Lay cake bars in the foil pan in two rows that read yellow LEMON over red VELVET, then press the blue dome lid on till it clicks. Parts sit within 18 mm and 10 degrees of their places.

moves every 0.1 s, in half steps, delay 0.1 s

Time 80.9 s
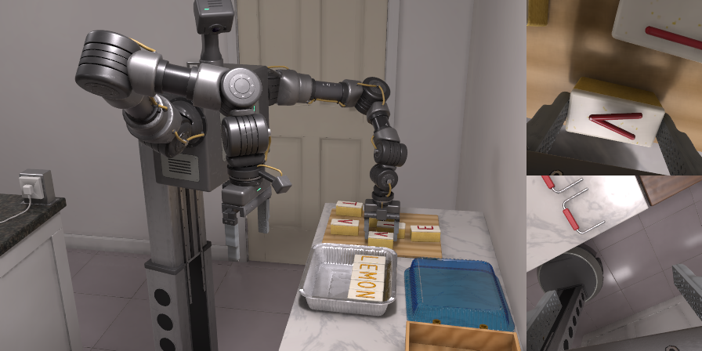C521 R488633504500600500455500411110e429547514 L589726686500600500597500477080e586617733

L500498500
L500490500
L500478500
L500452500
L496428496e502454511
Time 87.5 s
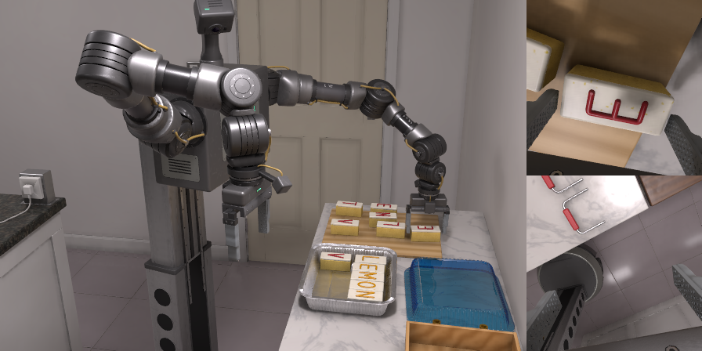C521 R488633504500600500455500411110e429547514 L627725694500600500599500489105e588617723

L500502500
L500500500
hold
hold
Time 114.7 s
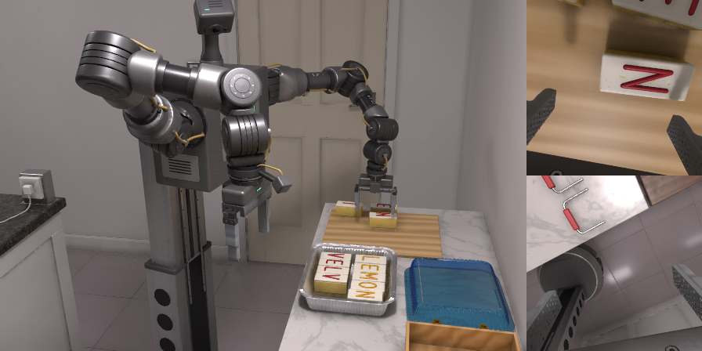C521 R488633504500600500455500411110e428547514 L591716721500600500597500474110e571608765

L549504594
L538502574
L526502552
L514500527
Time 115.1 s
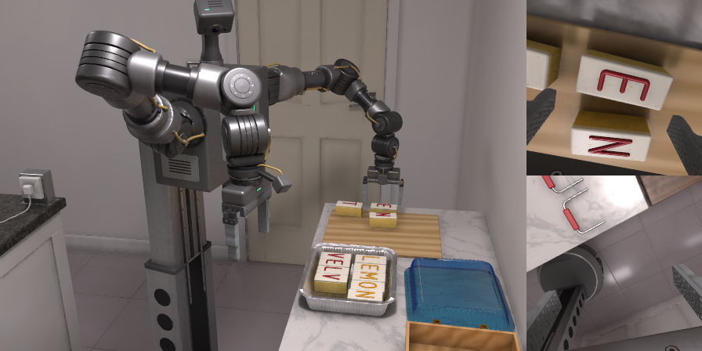C521 R488633504500600500455500411110e429547514 L600717740500600500596500473110e565608772

hold
hold
hold
L500512500500502500500
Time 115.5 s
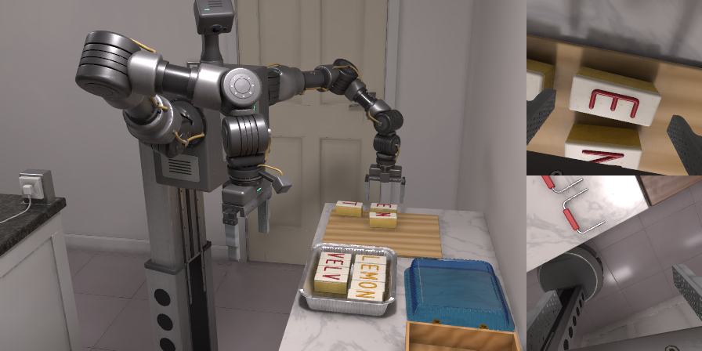C521 R488633504500600500455500411110e429547514 L602717744500600500596500473110e565608772

L500524500
L500534500
L500536500
L500530500
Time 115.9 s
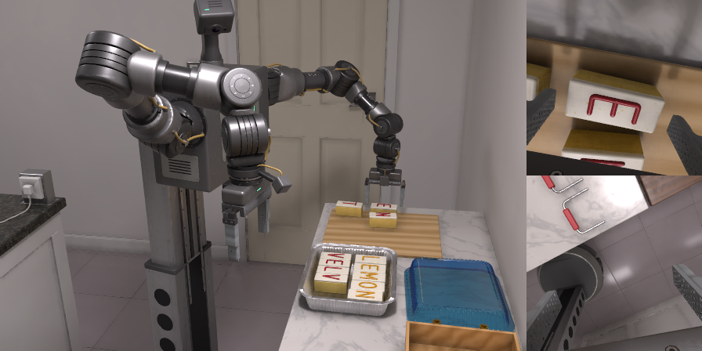C521 R488633504500600500455500411110e429547514 L602721744500600500596500472110e566610771

L499520499
hold
hold
L500500500
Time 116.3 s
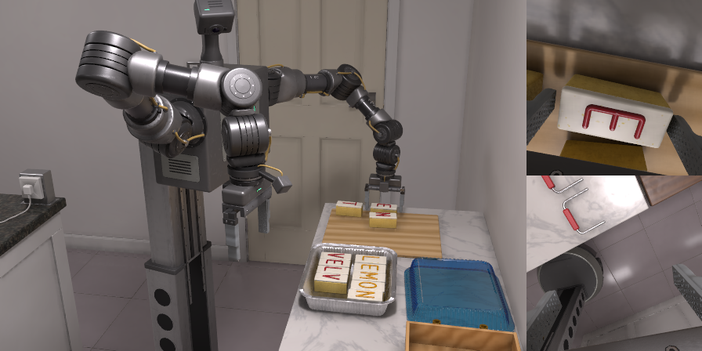C521 R488633504500600500455500411110e429547514 L602726744500600500596500472110e567612769

L500500500500500500470
hold
hold
hold
hold
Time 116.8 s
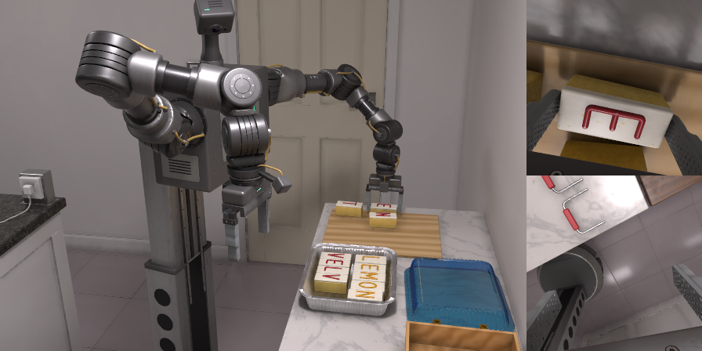C521 R488633504500600500455500411110e429547514 L602726744500600500596500472095e567612769

hold
hold
hold
L500496500
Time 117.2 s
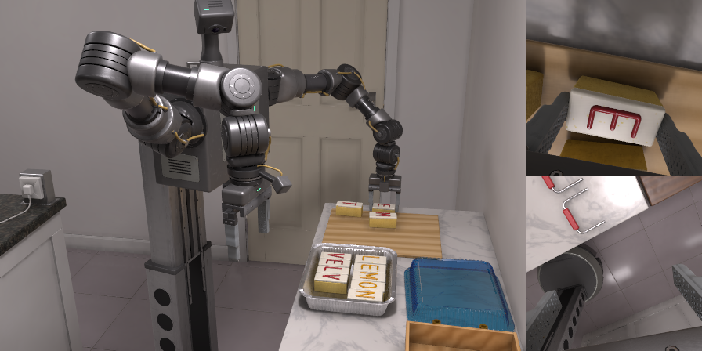C521 R488633504500600500455500411110e429547514 L602726744500600500596500472081e567612769

L500486500
L500464500
L500438500
L494424484
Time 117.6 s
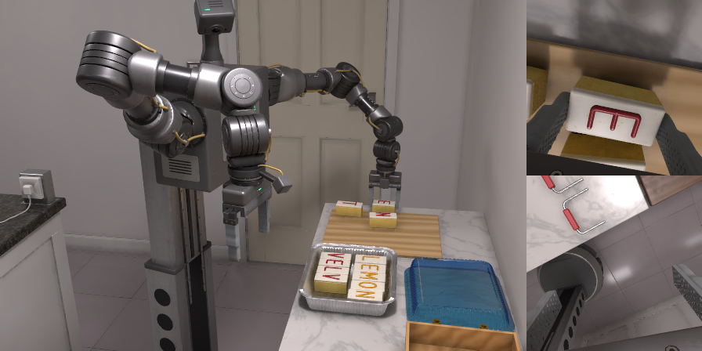C521 R488633504500600500455500411110e429547514 L602721744500600500596500472081e566611771

L479428460
L466448431
L457474409
L453494399e535496462
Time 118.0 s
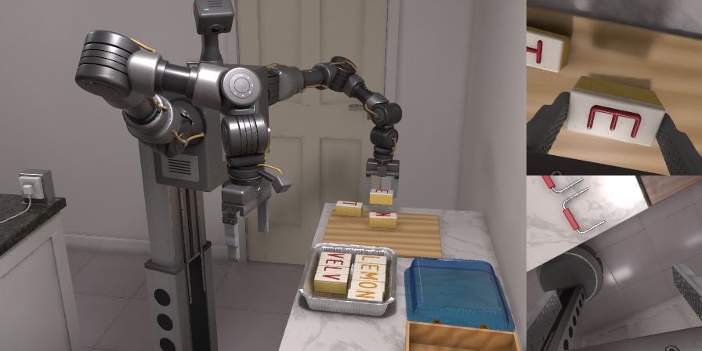C521 R488633504500600500455500411110e429547514 L597708734500600500596500473081e564606774

L452502398
L450502396500498500500
L449502397
L449502397
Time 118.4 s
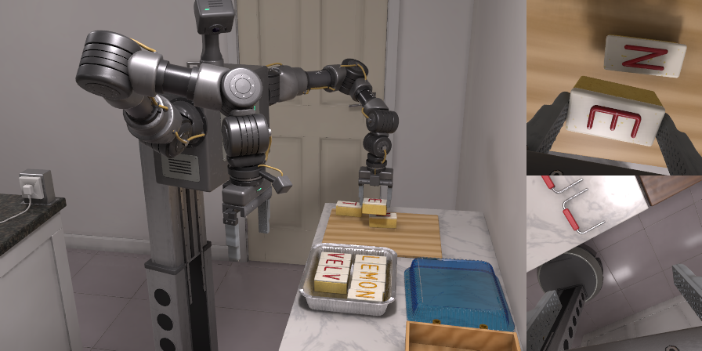C521 R488633504500600500455500411110e429547514 L587708712500600500596500473081e572606764

L449502397e550510407
L450502396500498500500
L450502396
L449502397499498501500
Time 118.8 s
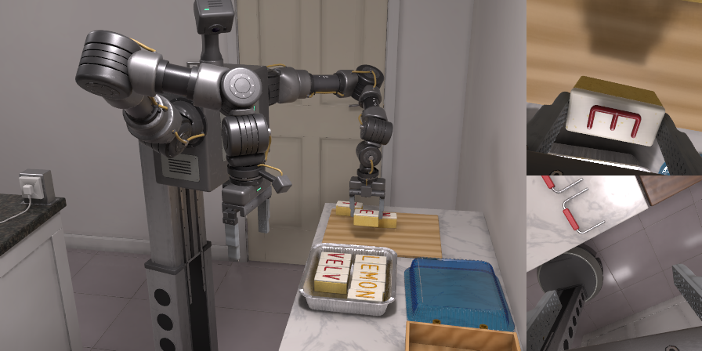C521 R488633504500600500455500411110e429547514 L576709690501600500597499474081e583609745

L449502397
L450502399e522510374
L450502399500498500500e515510372
L450502396e505512370
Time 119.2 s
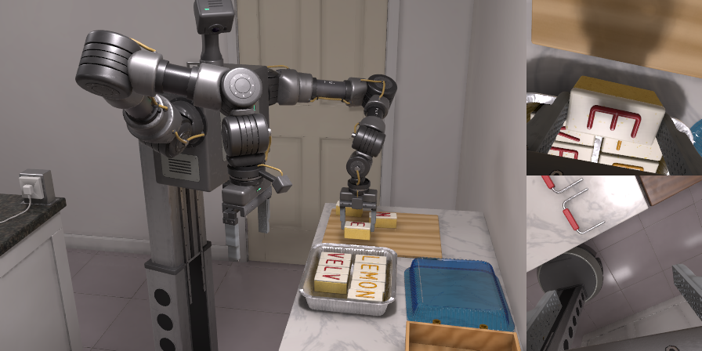C521 R488633504500600500455500411110e429547514 L566709669500600500597500475081e589613721

L450502396
L449500395500498500500
L447502399e479508377
L449502400e474488377
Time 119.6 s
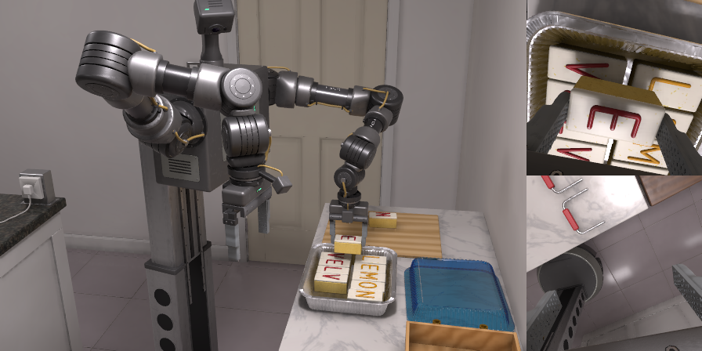C521 R488633504500600500455500411110e429547514 L555710647500600500597500477081e589615694

L450500399e465486380
L452500398500498500500e459496391
L450502399e454508403
L457502412e456510420
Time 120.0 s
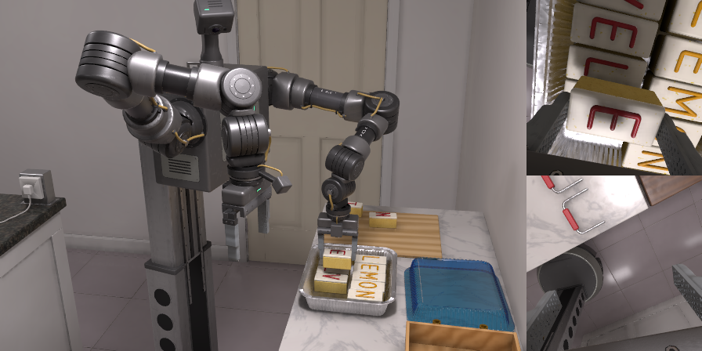C521 R488633504500600500455500411110e429547514 L545710625500600500597500478081e581614669

L469500436e466504442
L480500461e477500464
hold
L499500499
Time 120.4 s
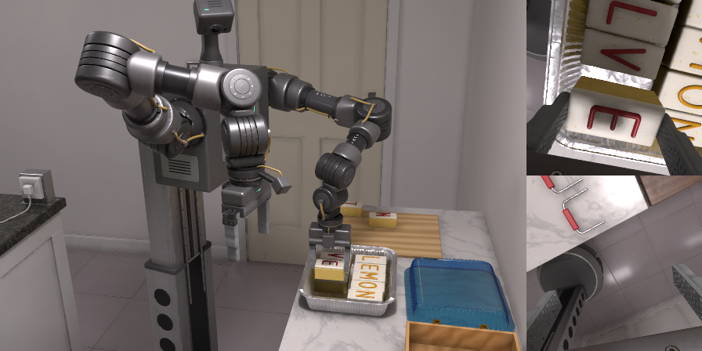C521 R488633503500600500455500411110e429547514 L539711613500600500597500477081e574615655

L501500501499498501500
hold
hold
L500512500
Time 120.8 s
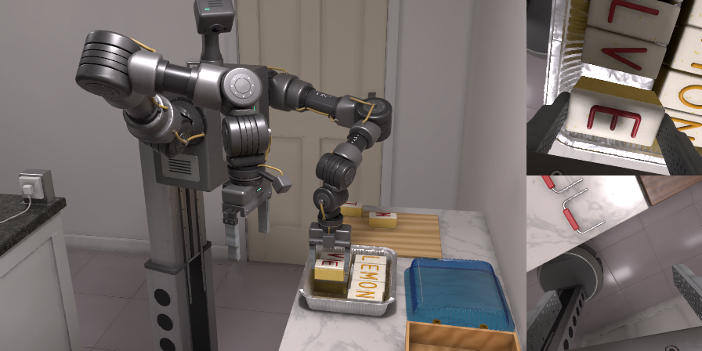C521 R488633504500600500455500411110e429547514 L539711613499600500598500478081e574616655

L500528500
L499544501
L500552503
L501552501
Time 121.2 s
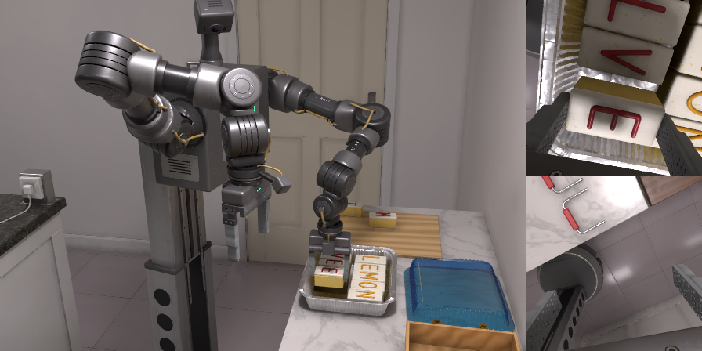C521 R488633504500600500455500411110e429547514 L539718613499600500598501478081e573620655

L500548503
L501534504
L500524506
L501514504
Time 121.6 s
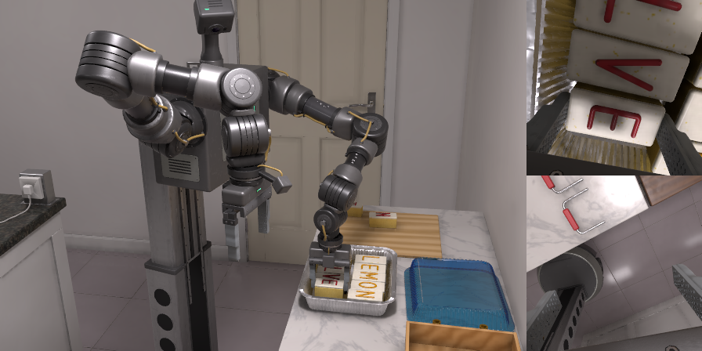C521 R488633504500600500455500411110e429547514 L539727614500600500598500478081e571627656

L500506503500500500515
hold
L500500500
hold
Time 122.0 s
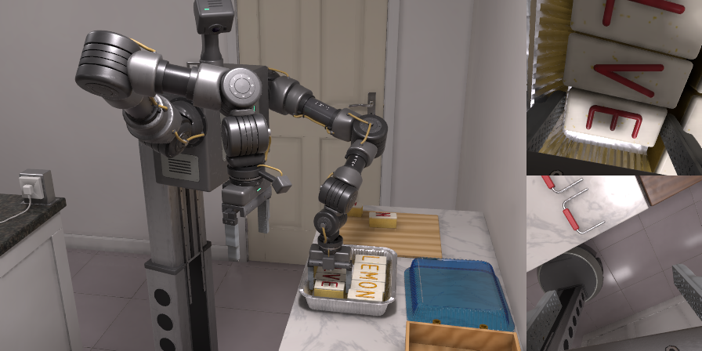C521 R488633504500600500455500411110e429547514 L539728614500600500598500478095e571628656

L500498500
L500488500
L500474500
L500454500e509462495
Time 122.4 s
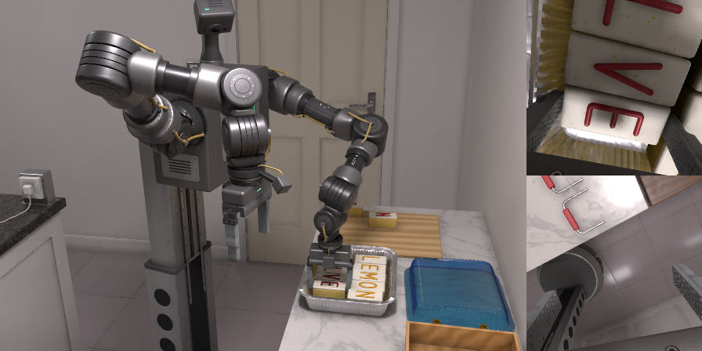C521 R488633504500600500455500411110e429547514 L539726614499600500598500478096e571628656

L501440507500500500514
L508440536
L517452569
L522474591500502500500
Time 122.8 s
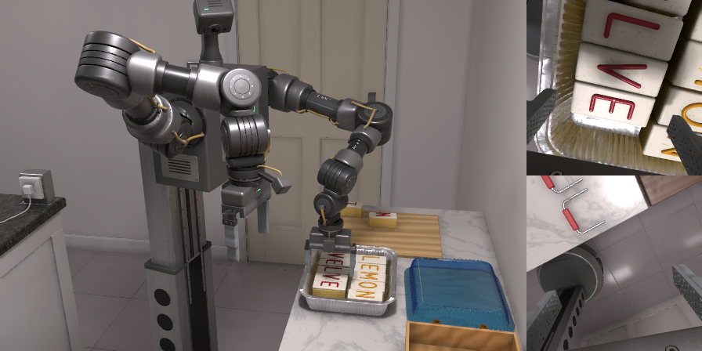C521 R488634503500600500455500411110e429547514 L540715619500600500598500478110e575620658

L526492604
L527502609e538494588
L527504609
L525504607500502500500
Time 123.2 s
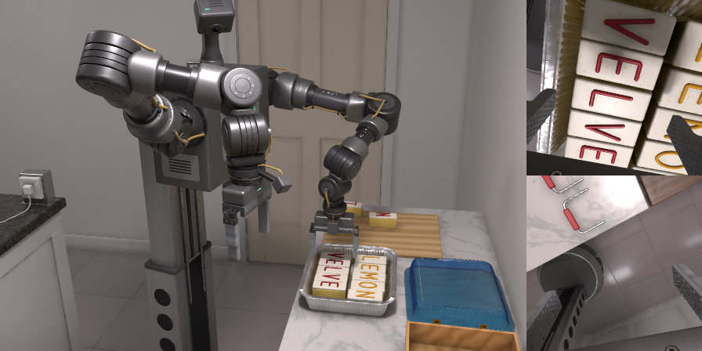C521 R488633504500600500455500411110e429547514 L545713640500600499597500477110e584617675

L524506609
L524504609503502500500
L525504607503502500500
L525504607500502500500e502492620
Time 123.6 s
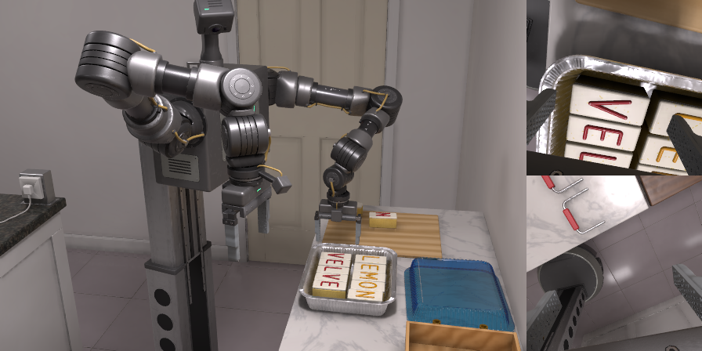C521 R488633504500600500455500411110e429547514 L551714663500600500597500476110e589617698

L525504607500502500500
L524504606500502500500
L524504606500502500500
L524504609500502500500
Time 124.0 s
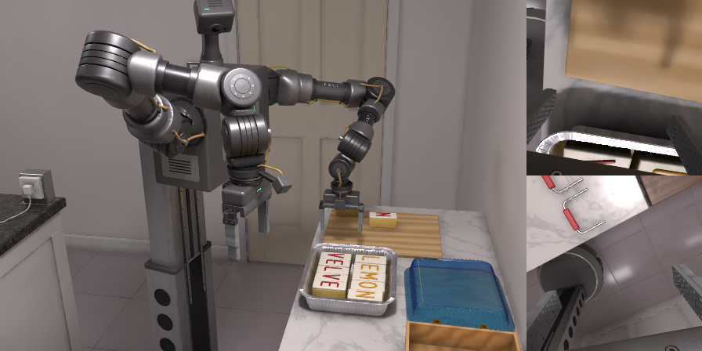C521 R488633504500600500455500411110e429547514 L556715685500600500597500474110e588616725

L525504607500502500500
L525504607500502500500
L524504606500502500500
L526504604500502500500
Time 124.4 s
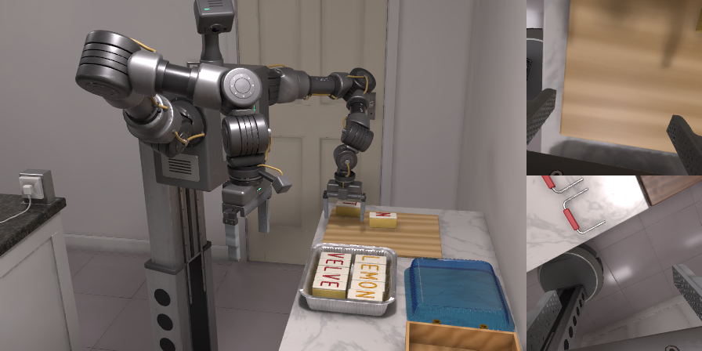C521 R488633504500600500455500411110e429547514 L561716708500600500596500473110e577613755

L527504609
L525504607500502500500
L524504606
L524504603501502499500
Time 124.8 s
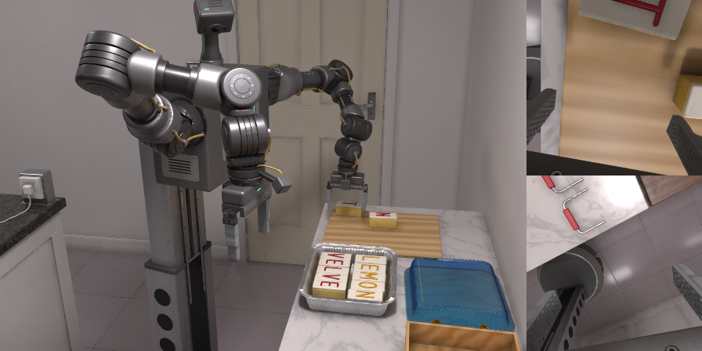C521 R488633504500600500455500411110e429547514 L567716731499600500596500472110e560610777

L524502597501502499500
L519502580500502500500
L512502554500502500500
L507500529
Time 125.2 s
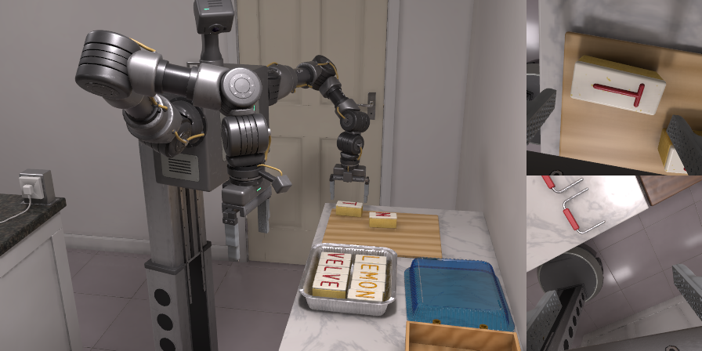C521 R488633504500600500455500411110e429547514 L571717749500600500596500471110e547607787

L504500507
hold
hold
L500510500
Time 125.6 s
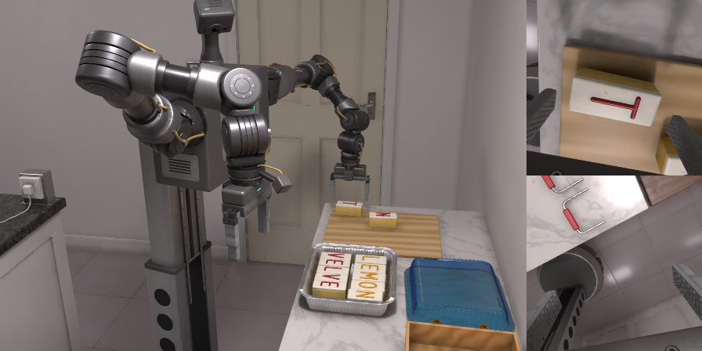C521 R488633504500600500455500411110e429547514 L572717751500600500595500470110e545606788

L500524500
L500534500
L501536499
L501530499
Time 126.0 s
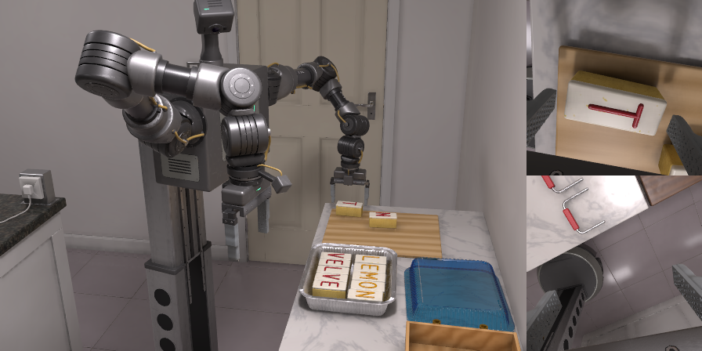C521 R488633504500600500455500411110e429547514 L572722751500600500595500470110e548608787

L499520499
L499510501
hold
hold
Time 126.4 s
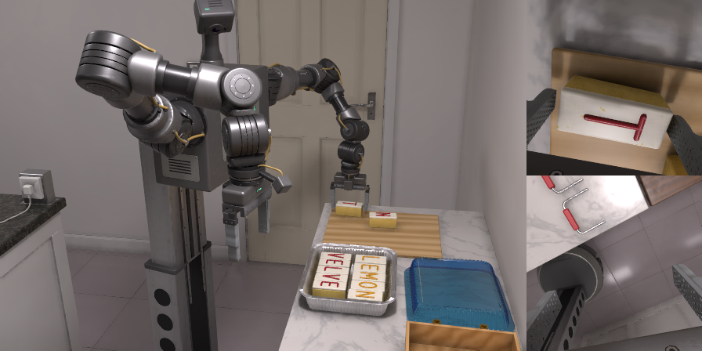C521 R488633504500600500455500411110e429547514 L572726751500600500595500470110e550609785

L499498499500500500470
hold
hold
hold
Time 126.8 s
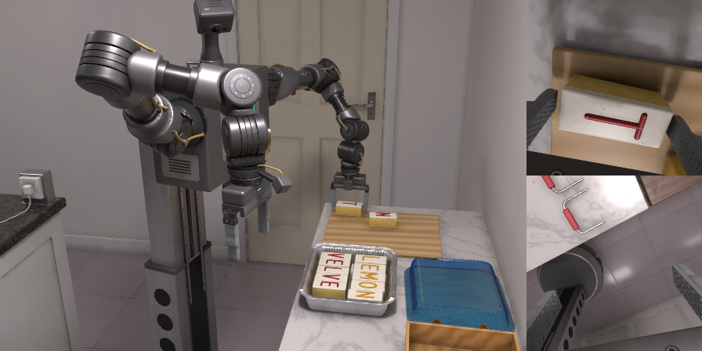C521 R488633504500600500455500411110e429547514 L572726751500600500595500470100e550609785

L500500500
hold
hold
hold
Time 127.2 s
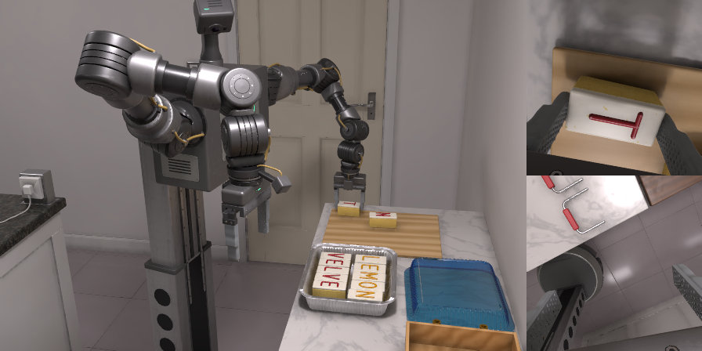C521 R488633504500600500455500411110e429547514 L572726751500600500595500470081e550609785

L501500501
L501492501
L500478500
L500452500
L499428496
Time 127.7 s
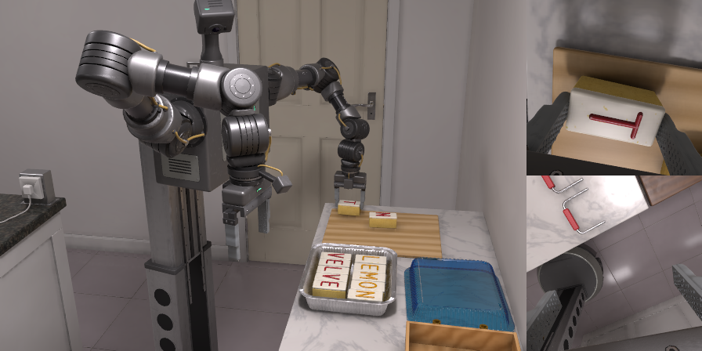C521 R488633504500600500455500411110e429547514 L572724751500600500595500470080e549608786

L491424470
L484434441
L481460414500498500500
L477486399
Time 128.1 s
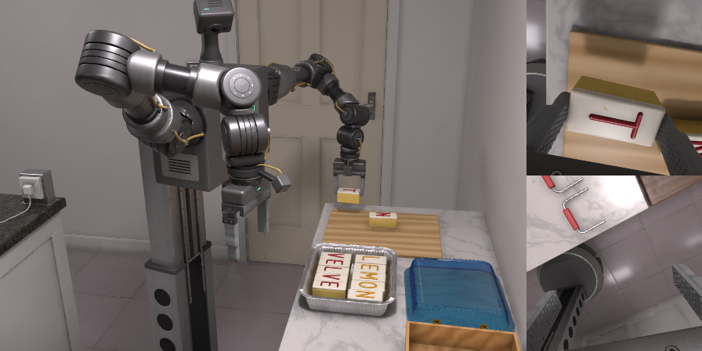C521 R488633504500600500455500411110e429547514 L570709745500600500595500470080e545605788

L476500391
L475502390e592514420
L473502391500498500500e594516405
L473500391
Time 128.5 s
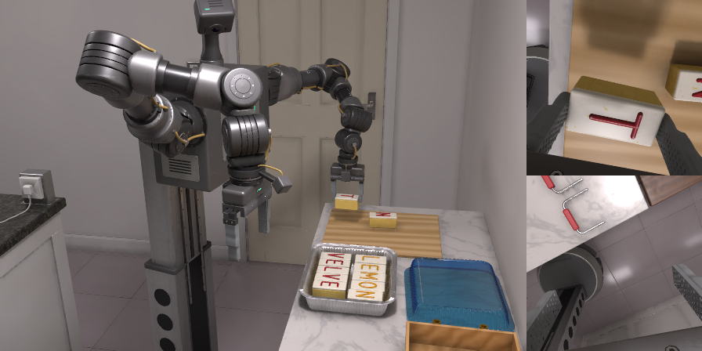C521 R488633504500600500455500411110e429547514 L565708723500600500596500471080e561609776

L473502391
L475502390499498501500
L473502391
L475502393
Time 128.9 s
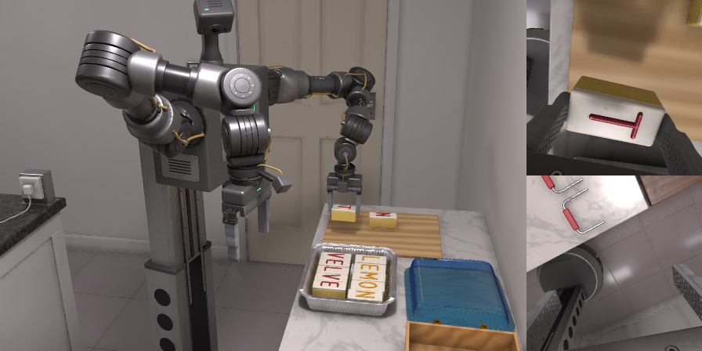C521 R488633504500600500455500411110e429547514 L560708700500600500596500472080e579613752

L473502391500498500500e546512352
L473502391
L473500391500498500500e520498351
L473500391500498500500e510486352
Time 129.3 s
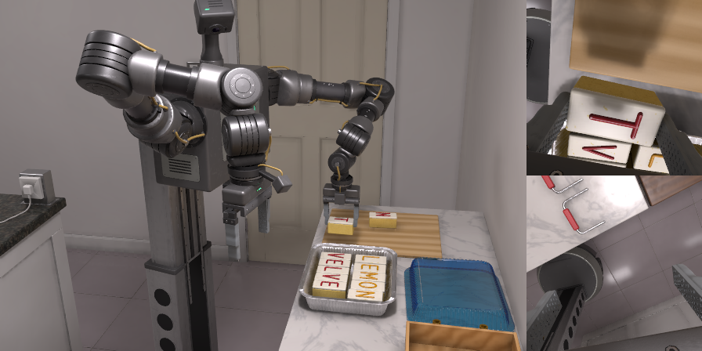C521 R488633504500600500455500411110e429547514 L555709678500600500596500474080e588617722

L475500393500498500500e500488364
L475502393500498500500e488500375
L473502394e482506389
L473500391499498501500e473502391
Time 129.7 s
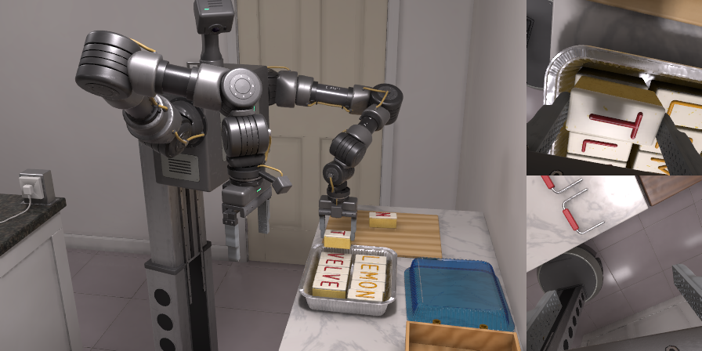C521 R488634504500600500455500411110e429547514 L549710655500600500597500475080e588615693

L473502391
L473502391
L475502393500498500500e457484398
L475500393e452474398
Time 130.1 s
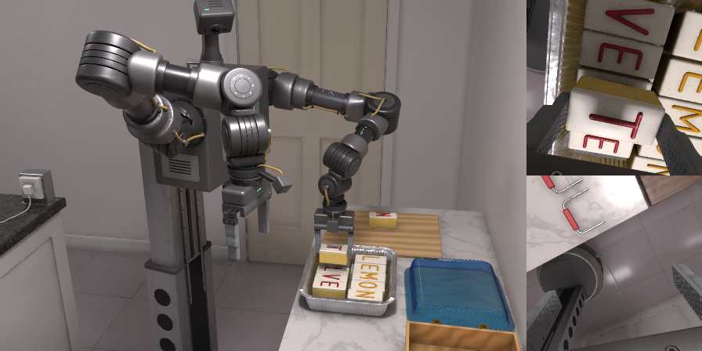C521 R488633504500600500455500411110e429547514 L543710632499600500597501476080e582616671

L474500396499498499500
L476500400
L482500421
L488500446
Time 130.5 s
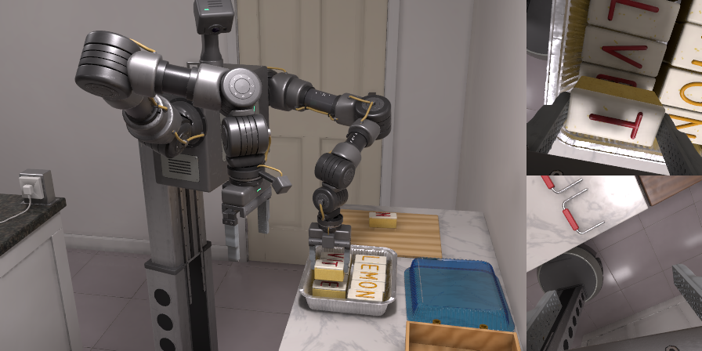C521 R488634504500600500455500411110e429547514 L538711610500600500597500477080e572614652

L494500473
hold
hold
hold
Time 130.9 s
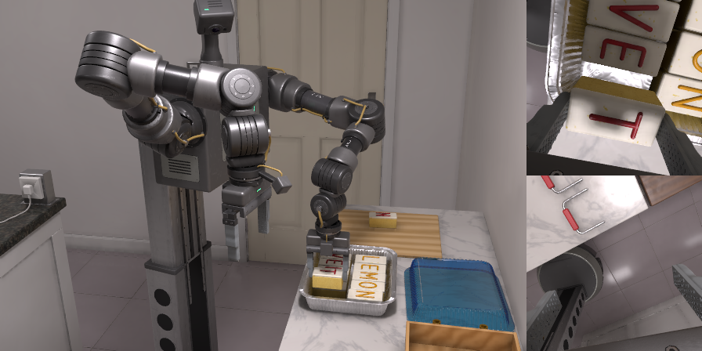C521 R488633504500600500455500411110e429547514 L536711602500600500597500477080e567614647

L500514503500498500500
L500528503
L499544501
L500552500
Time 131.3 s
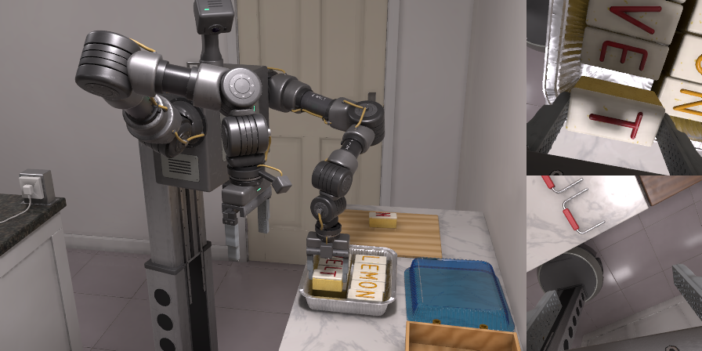C521 R488633504500600500455500411110e429547514 L536714603500600500598500478080e567617647

L500554503
L501546504e492528500
L503534506e494518500
L501524504
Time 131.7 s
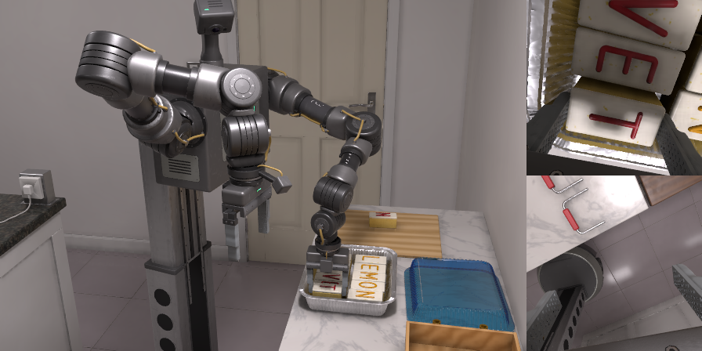C521 R488633504500600500455500411110e429547514 L537724603500600500598500478080e565624647

L500514503
L501506501500500500516
L501502501
hold
